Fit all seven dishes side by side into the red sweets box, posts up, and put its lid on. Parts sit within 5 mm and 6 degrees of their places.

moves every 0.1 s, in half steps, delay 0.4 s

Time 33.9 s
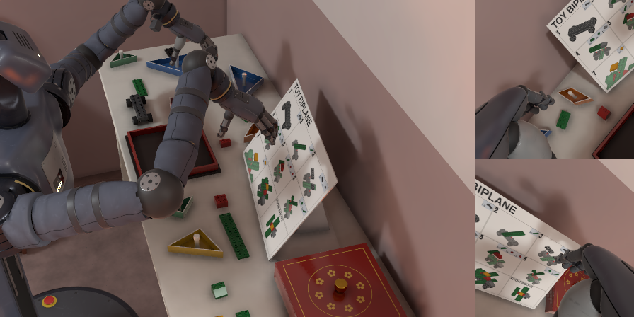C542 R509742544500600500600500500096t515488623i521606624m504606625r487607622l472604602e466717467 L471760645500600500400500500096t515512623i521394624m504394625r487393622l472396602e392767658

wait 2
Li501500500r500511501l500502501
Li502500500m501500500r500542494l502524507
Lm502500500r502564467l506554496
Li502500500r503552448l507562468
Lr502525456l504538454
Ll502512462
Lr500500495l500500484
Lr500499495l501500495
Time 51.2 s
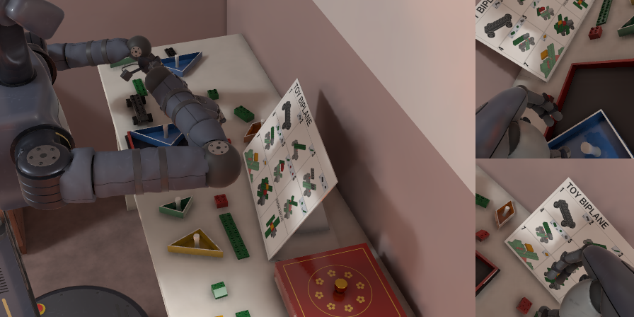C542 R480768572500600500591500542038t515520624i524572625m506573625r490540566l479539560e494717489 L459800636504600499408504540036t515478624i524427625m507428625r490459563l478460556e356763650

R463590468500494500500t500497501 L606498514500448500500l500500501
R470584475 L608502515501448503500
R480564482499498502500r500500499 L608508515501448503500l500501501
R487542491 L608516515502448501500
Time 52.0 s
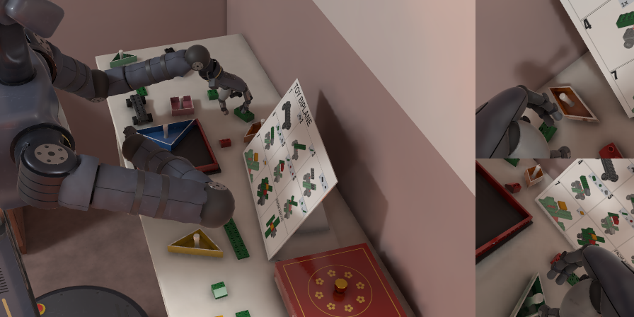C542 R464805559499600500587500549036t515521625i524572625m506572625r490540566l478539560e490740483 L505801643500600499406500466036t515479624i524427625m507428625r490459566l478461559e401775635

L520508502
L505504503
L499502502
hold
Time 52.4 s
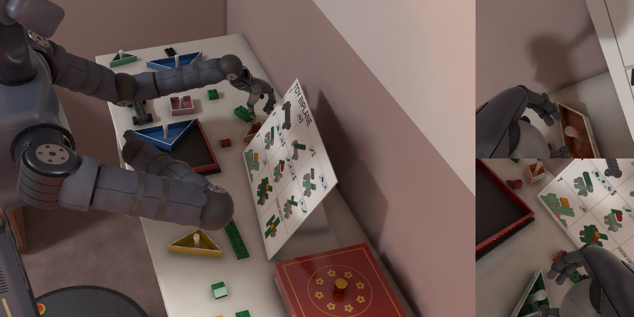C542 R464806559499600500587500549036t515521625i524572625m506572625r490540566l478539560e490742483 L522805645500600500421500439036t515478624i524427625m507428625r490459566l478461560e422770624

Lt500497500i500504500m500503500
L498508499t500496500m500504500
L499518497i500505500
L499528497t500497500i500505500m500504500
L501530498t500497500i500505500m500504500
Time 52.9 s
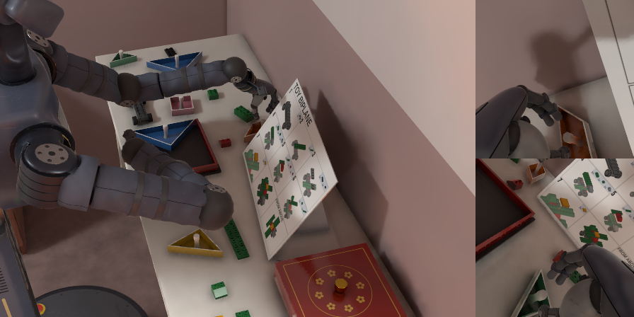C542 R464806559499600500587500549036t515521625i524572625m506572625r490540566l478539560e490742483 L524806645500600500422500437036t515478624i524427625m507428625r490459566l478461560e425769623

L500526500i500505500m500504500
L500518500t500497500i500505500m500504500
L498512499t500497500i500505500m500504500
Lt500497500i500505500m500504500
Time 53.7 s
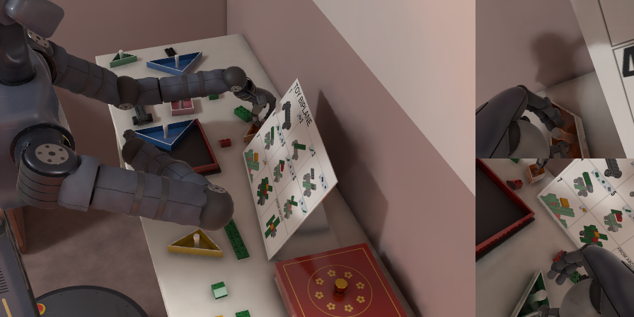C542 R464806559499600500587500549036t515521625i524572625m506572625r490540566l478539560e490742483 L524814645500600500422500437017t515471624i524440625m506438625r490459566l478461560e424771621

Lt499500500i500501500m499500500
Lt500495498i499504499m500502498l501500499
L500498500t501491496i499506498m500504497r500500497l501500497
L500492500
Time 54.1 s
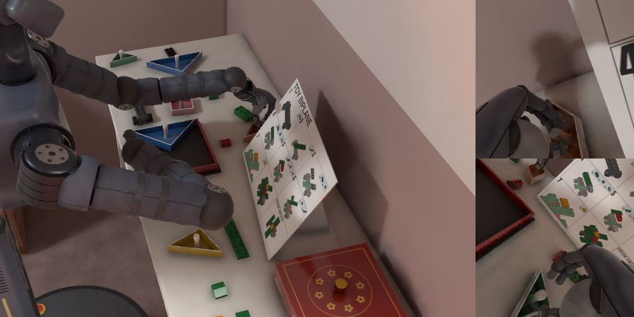C542 R464806559499600500587500549036t515521625i524572625m506572625r490540566l478539560e490742483 L524814645500600500422500437010t515468625i524443626m506442626r490459566l478461560e424771621

L500478500t501490497i499506498m500505498r500500497
L500462500r500500497l501499497
L500442500
L498428499t501490497r500500497
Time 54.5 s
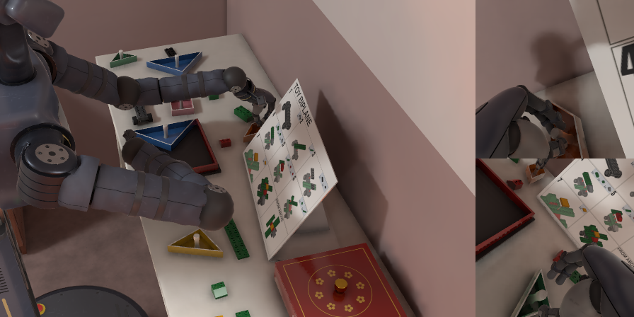C542 R464806559499600500587501549036t515521625i524572625m506572625r490540566l478539560e490742483 L524813645500600500422500437008t515466624i524444625m506443624r490459563l479461557e424771621

L487432495500506500500t501488497i499506498m499505498r500499497l500500498
L467448489499516502500t501487496i498507498m499506498l500500498
L440472481499532502500r500499497l500500498
L417488473500546500500t502487496i498508497l500499498e414530545
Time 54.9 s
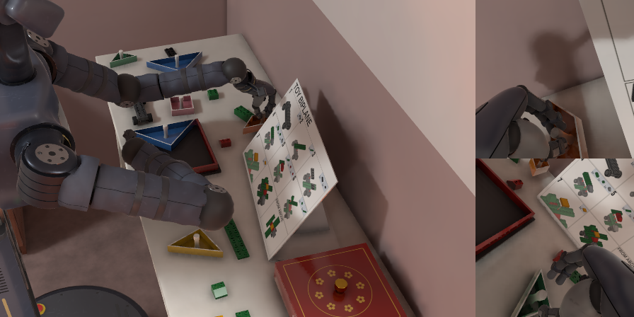C542 R464806559499600500587501549036t515521625i524572625m506572625r490540566l478539560e490742483 L524802645500600500422500437007t515466624i524445625m507443625r490460560l479460554e425769623

L404500468500554500500r500499498
L398500465499556502500
R498500499 L396500464499556502500
L398500465497556501500r499499499l500499500
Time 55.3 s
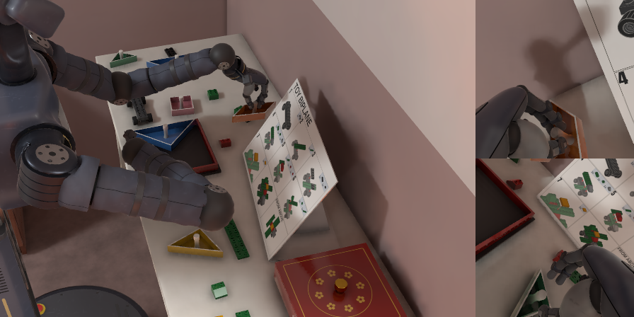C542 R464806559499600500587501549036t515521625i524572625m506572625r490540566l478539560e490742483 L512795641500600501410500455006t515466624i524444626m506444625r490459557l479460552e414773630

L398500465497556501500
L396500466499558502500
L396500466499558502500
L397500467497556501500
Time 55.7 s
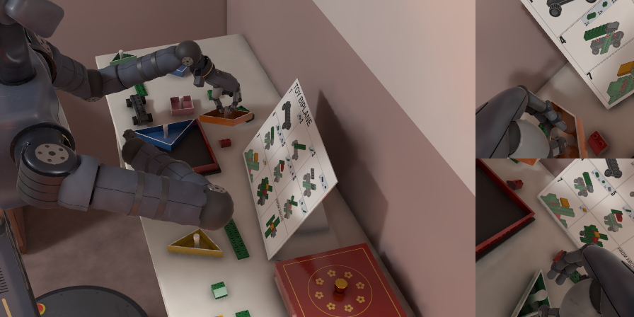C542 R464806559499600500587501549036t515521625i524572625m506572625r490540566l478539560e490742483 L490795634500600501400500495006t515466624i524445625m506444625r490458556l478459551e392775639

L398500465497556501500
L398502465499556502500e422466519
L398502465499556502500e426464515
L400506466497556501500e430462512
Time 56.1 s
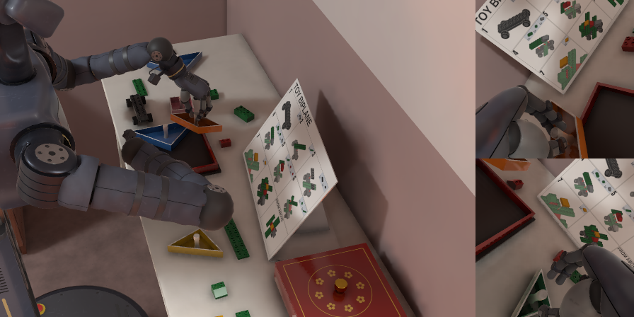C542 R464806559499600500587501549036t515521625i524572625m506572625r490540566l478539560e490742483 L468795626500600501407500537006t515466624i524445625m506444625r489457556l478458551e372770646

L411518472497550501500e439470503
L428530477499540502500
L458532486499524502500
L481526494499510502500
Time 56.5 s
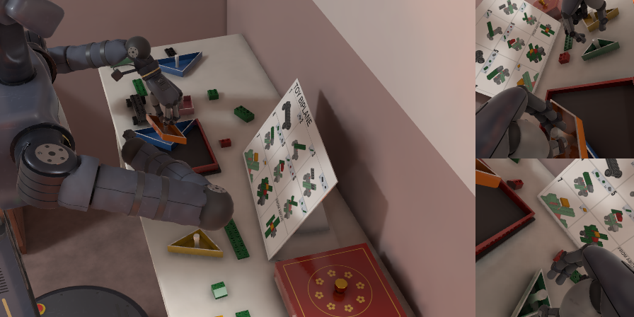C542 R464806559499600500587501549036t515521625i524572625m506572625r490540566l478539560e490742483 L449795620500600501426500568006t515466624i524445625m506444625r489457556l478458551e359765649

L494514499
hold
hold
hold
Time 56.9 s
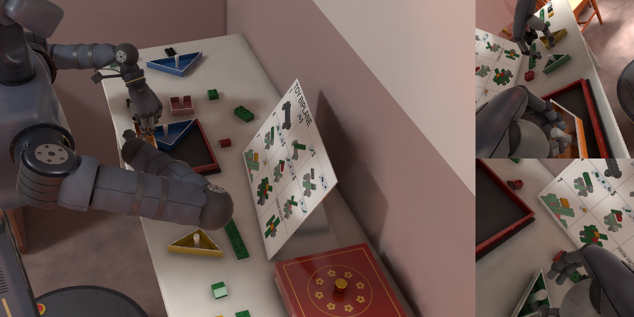C542 R464806559499600500587500549036t515521625i524572625m506572625r490540566l478539560e490742483 L436801616500600500446500584006t515466624i524445625m506444625r489457556l478458551e348760648

L500502500496498498500
L499506502491492495500
L499508502491492495500
L499510502
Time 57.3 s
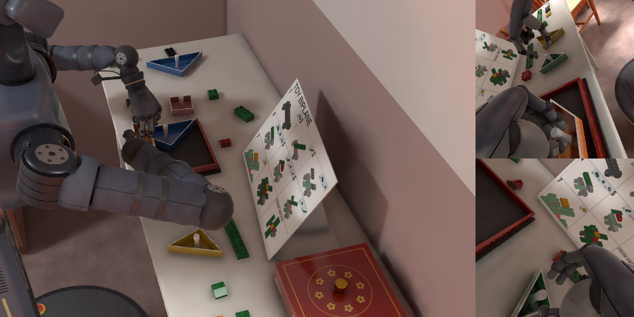C542 R464806559499600500587500549036t515521625i524572625m506572625r490540566l478539560e490742483 L436802616500600500446500584006t515466624i524445625m506444625r489457556l478458551e348760648

L500510500
L501510498
L501510498
L500510500
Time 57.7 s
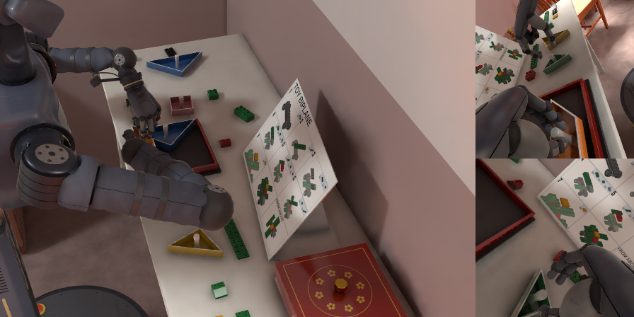C542 R464806559499600500587500549036t515521625i524572625m506572625r490540566l478539560e490742483 L435804616502600495442506582006t515466624i524445625m506444625r489457556l478458551e345761646

L500512500
L498512499
L496508503
L495508504
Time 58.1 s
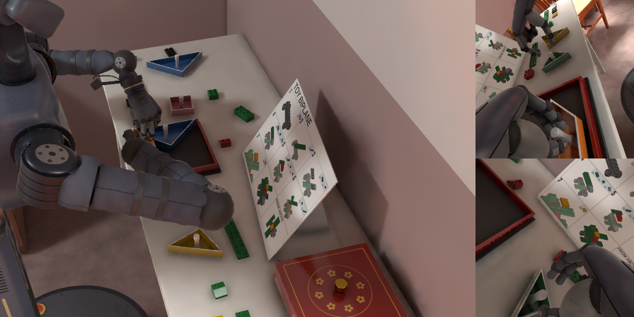C542 R464806559499600500587500549036t515521625i524572625m506572625r490540566l478539560e490742483 L436806616502600495442506582006t515466624i524445625m506444625r489457556l478458551e345762645

L496506507
L496506507
L494508506
L494508506
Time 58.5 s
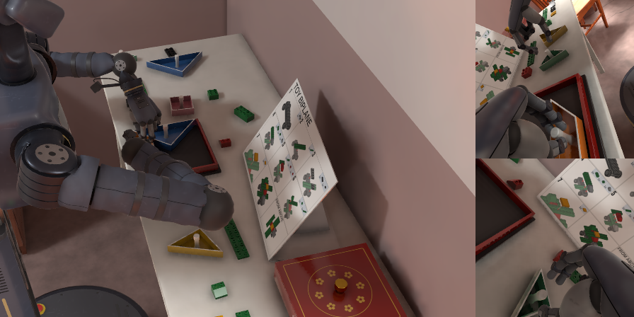C542 R464806559499600500587500549036t515521625i524572625m506572625r490540566l478539560e490742483 L435808616502600495442505582006t515466624i524445625m506444625r489457556l478458551e345763645

L495506504
L497506501
L500504500
L500502500
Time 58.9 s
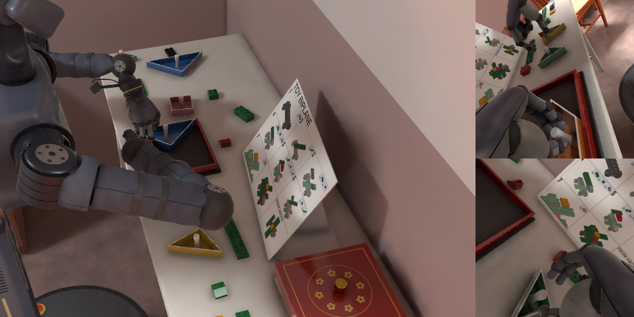C542 R464806559499600500587500549036t515521625i524572625m506572625r490540566l478539560e490742483 L434810618502600495442505582006t515466624i524445625m506444625r489457556l478458551e343763644

hold
hold
R500508500t500506499i500496500m500496500 Lt501492498i499505499m500503499
R499518502499500497500t500506499 L500498500t500499500i500501500m500501500
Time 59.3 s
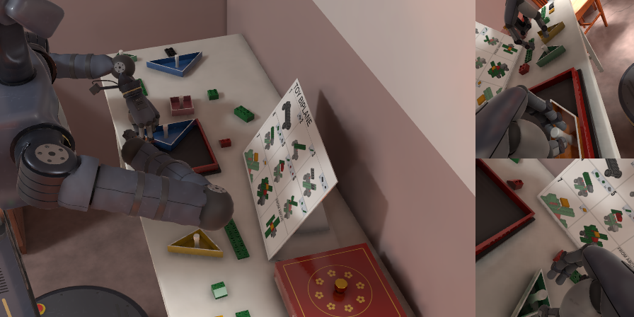C542 R464806559499600500587500549036t515521625i524572625m506572625r490540566l478539560e490742483 L434811618503600495442505582006t515466624i524445625m506444625r489457556l478458551e343763644

R499526502t500505500i500496500m500496500e496510507 Lt500501500i500499500m500499500
R499528502t500503500i500496500m500496500e498508504 Lt500502500i500497500m500497500
R500526500t500502500i500496500m500496500 L500498500t500503500i500496500m500496500
R500520500t500503500i500496500m500496500 L500492500t500506500i500491500m500492500r500501501l500501501
Rt500503500i500496500m500496500 L500484500t500511500i500486499m500487500r500501502l500500503
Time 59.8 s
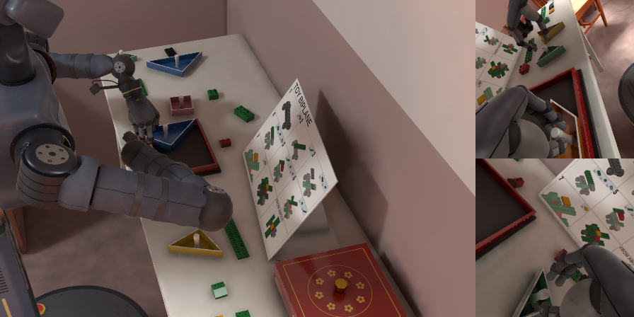C542 R464809559501600500587500549027t515526624i524568625m506569625r490540566l478539560e489744484 L434811618502600495442505582009t515467624i524444626m506443626r489457556l478458551e343763644

R500502500t500503500i500496500m500496500 L500476500t500508500r500502506l500501503
R500500500t500503500i500496500m500496500 L501466503500498500500t500505500r500501504l501502506
Rt500503500i500495500m500496500 L501462510500492500500r501503504
Rt500504500i500495500m500496500 L504474534500480500500r501502503l500500503
